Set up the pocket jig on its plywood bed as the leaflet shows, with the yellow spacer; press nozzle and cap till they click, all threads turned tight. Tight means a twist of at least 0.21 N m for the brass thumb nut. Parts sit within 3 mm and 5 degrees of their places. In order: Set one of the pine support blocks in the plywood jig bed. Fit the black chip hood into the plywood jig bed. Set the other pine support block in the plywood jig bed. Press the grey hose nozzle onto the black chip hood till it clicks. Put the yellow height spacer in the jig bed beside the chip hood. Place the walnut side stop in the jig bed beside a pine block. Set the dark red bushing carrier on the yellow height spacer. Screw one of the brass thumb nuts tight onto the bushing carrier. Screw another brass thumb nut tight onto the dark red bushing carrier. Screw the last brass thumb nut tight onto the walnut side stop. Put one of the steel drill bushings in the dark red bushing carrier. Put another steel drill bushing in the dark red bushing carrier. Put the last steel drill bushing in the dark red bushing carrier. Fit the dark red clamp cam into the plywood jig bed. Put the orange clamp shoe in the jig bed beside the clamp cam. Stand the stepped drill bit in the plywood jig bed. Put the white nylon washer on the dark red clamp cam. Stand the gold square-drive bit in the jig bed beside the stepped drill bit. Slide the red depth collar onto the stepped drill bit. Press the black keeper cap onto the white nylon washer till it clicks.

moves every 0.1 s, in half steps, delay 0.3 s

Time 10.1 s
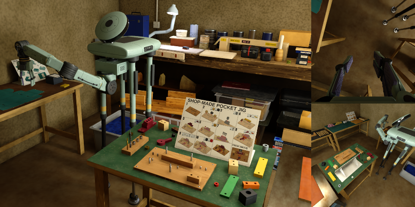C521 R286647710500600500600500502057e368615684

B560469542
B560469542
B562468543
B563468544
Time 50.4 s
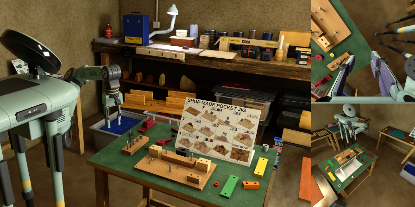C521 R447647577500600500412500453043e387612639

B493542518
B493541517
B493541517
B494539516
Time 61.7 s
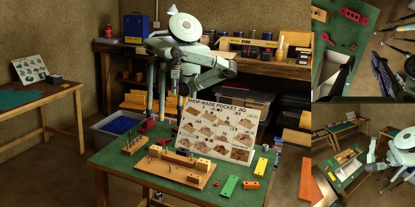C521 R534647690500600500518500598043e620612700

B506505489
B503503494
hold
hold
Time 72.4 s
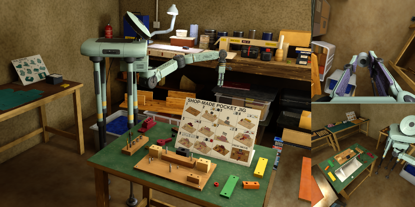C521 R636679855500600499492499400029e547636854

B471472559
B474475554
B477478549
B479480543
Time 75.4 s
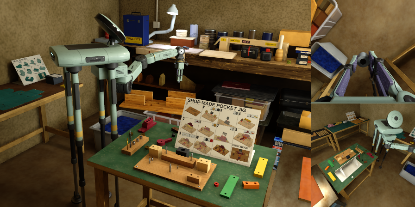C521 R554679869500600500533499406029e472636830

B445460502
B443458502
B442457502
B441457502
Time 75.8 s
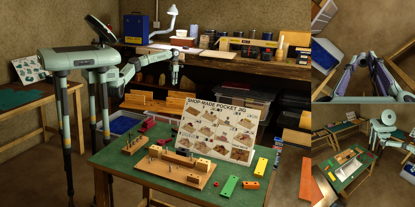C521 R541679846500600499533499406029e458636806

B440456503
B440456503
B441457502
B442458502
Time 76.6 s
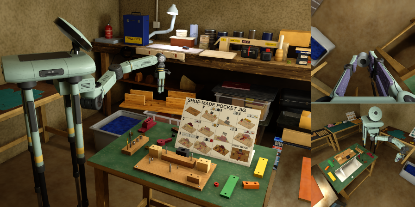C521 R508679788500600500535499406029e428636750

B449463502
B451464502
B454467502
B457468502
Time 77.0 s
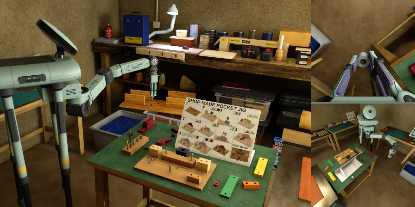C521 R494679762500600500535500406029e414636724

B461472501
B464474501
B469477501
B473480501
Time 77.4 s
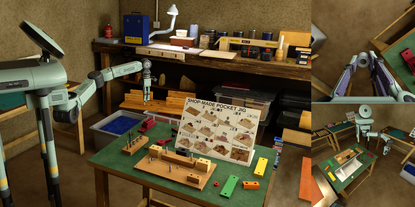C521 R483679742500600500536500407029e404636704

B477483501
B482487501
B486490501
B491494500
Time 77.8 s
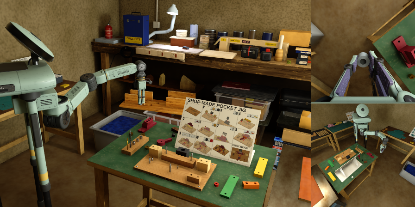C521 R476679729500600500536500407029e397636690

B496497500
hold
hold
hold
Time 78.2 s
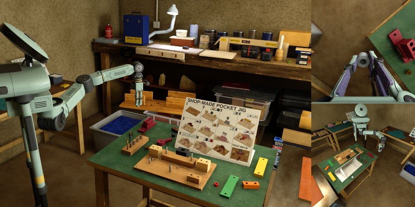C521 R474679724500600500536500407029e394636686

hold
hold
B500498501
B500495502
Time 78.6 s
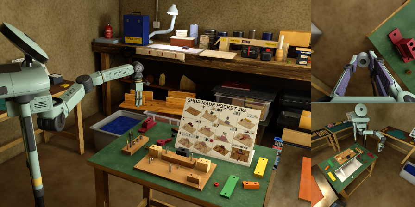C521 R474679725500600500536500407029e395636686

B500492504
B501490505
B501487507
B501484508
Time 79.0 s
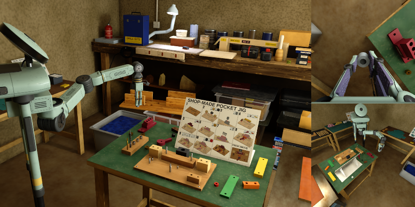C521 R474679724500600500537500407029e395636685

B501481510
B501479511
B501476512
B501474513
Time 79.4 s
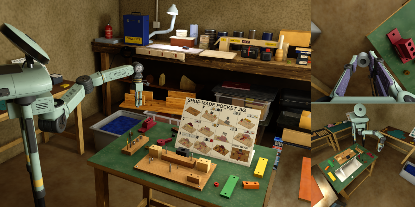C521 R474679722500600500539500408029e396636681

B502472514
B502469516
B502467517
B502465517
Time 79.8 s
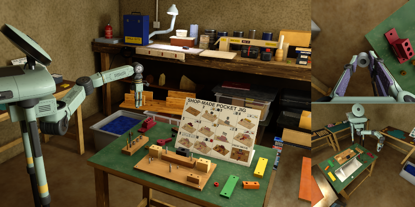C521 R474679718501600500543499410029e397636674

B502464518
B502462520
B503461520
B503459520
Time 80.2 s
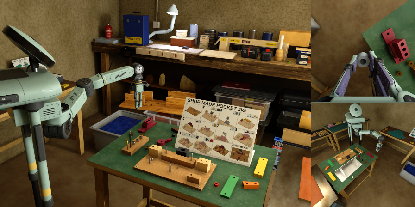C521 R474679714500600500547499412029e400636666

B503457522
B503457522
B503457522
B503456522
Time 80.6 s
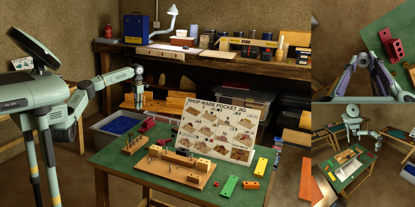C521 R475679708500600500554500416029e404636656

B503454523
B503454523
B503453524
B503455523
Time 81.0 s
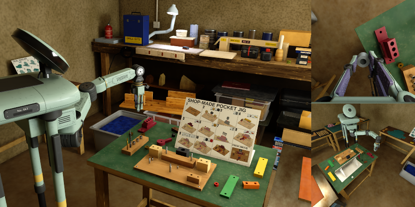C521 R476679702501600500559499419029e409636645

B503454524
B503455523
B503455523
B503455522
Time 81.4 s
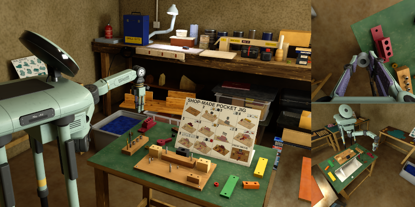C521 R478679696501600500565500424029e414636635

B502456522
B502458521
B503460520
B503461520
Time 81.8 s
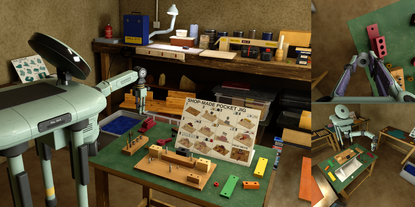C521 R480679690500600500570500428029e421636625

B502462520
B502465518
B502467517
B502468516
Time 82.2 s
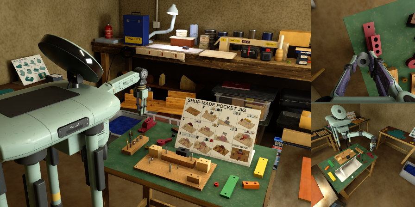C521 R482679686500600500574500433029e427636616

B502469515
B502473514
B501475513
B501478511
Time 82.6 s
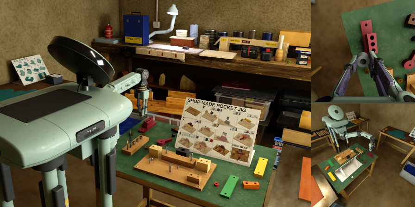C521 R483679682501600500577500436029e432636610

B501480510
B501482509
B501484508
B501488506
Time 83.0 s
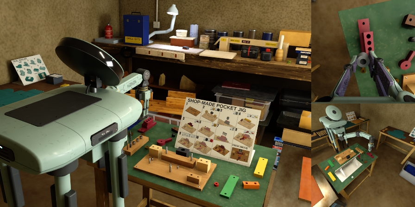C521 R485679680501600500579500439029e436636606

B500491505
B500494503
B500496502
hold
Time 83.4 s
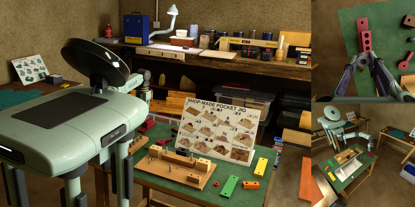C521 R486679678500600500580500440029e439636603

hold
hold
R510494483
R526488461500498500500
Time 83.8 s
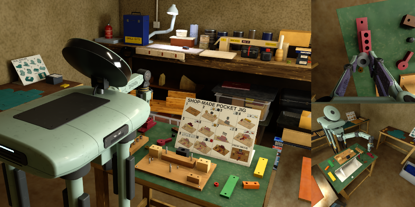C521 R486679678500600500580500440029e439636603

R540488439500496500500
R549496423
R553500414498496499500
R557500411498496499500
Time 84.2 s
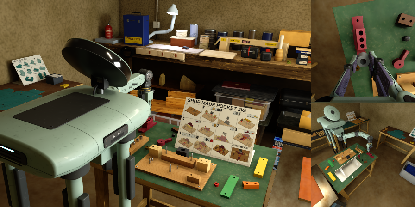C521 R491677670500600501581500442029e435634601

R557500411498496499500
R559500412498496499500
R557500411498496499500
R557500411498496499500
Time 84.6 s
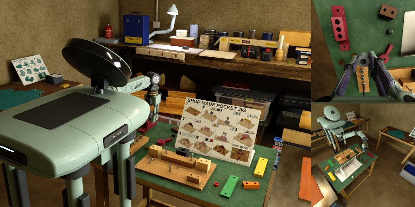C521 R503677652500600501583500444029e431631599

R556498413498496499500
R559498412498496499500
R559500412498496499500
R559500412498496499500
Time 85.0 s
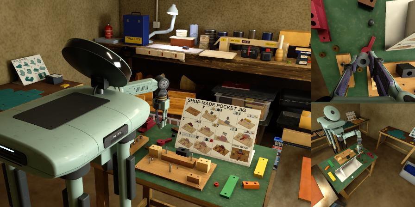C521 R516677630500600501584500446029e432628598

R557500411498496499500
R557500411498496499500e543504512
R555500415500496500500e548520519
R554504417499496502500e554510515
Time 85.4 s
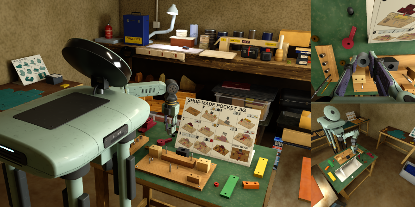C521 R527677613500600500586500449029e438625598

R546514431
R536524444498498499500
R517530466
R501528483
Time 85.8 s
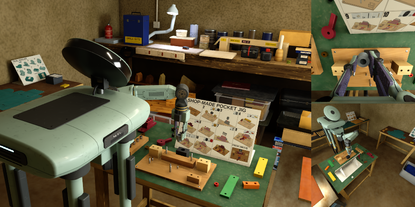C521 R540679594499600500587501451029e449626601

R496516494
hold
hold
R500500500
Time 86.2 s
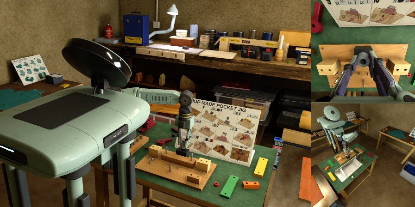C521 R540684591500600500588500452029e451628602

hold
R500504500500498500500
R503508499
R503508499
R502506501
R500504500
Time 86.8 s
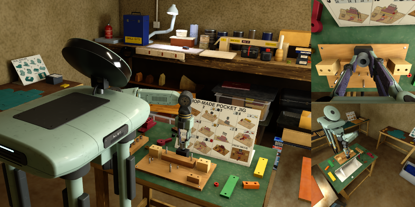C521 R540685591500600500588500452029e451628602

R500504500
R500504500
R498502499
R499502497
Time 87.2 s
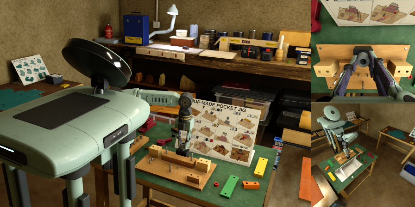C521 R541686591500600500588500452029e451629602

R499502497
R499504497
R500508500
hold
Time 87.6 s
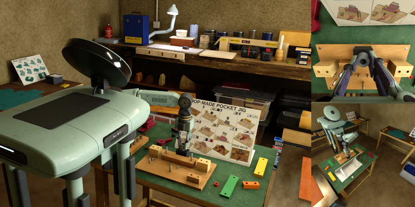C521 R541686591500600500588500452029e451628602

hold
R500514500
R500522500
R500528500
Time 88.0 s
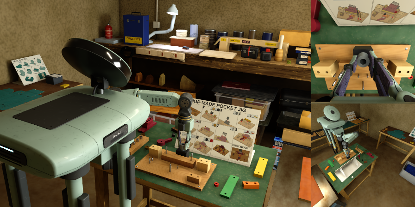C521 R541686591500600500588500452029e451629602

R500532500
R500532500
R500530500
hold
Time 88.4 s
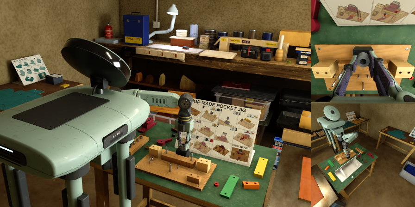C521 R541687591501600500588499452029e451629603

hold
R500512500
R500502500
R500496500
R501492498
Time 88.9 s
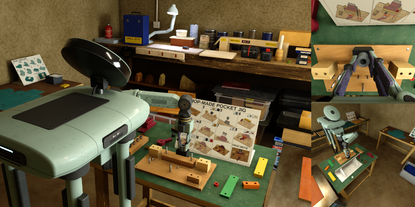C521 R541688591501600500588500452029e451629603

R499492497
hold
hold
hold
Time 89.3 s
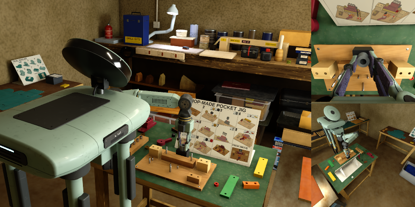C521 R541687591500600500588500452029e451629602

R498504499
R498508499
R500508500
R500504500499500502510
R500502500500500500509
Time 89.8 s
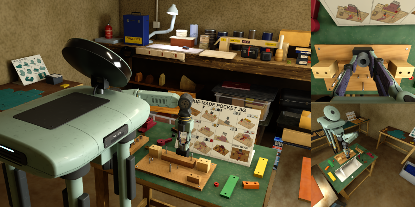C521 R541687591501600500588500452029e451629603

R500500500500500500500
hold
R500496500
R500478500
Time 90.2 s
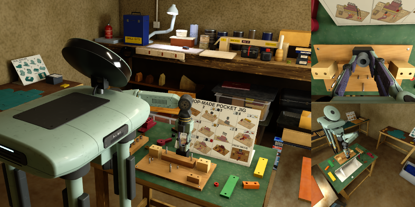C521 R541688591500600500588500452038e451629603

R505456498500500500517
R526450490
R555460480e557488499
R578484473e586520509
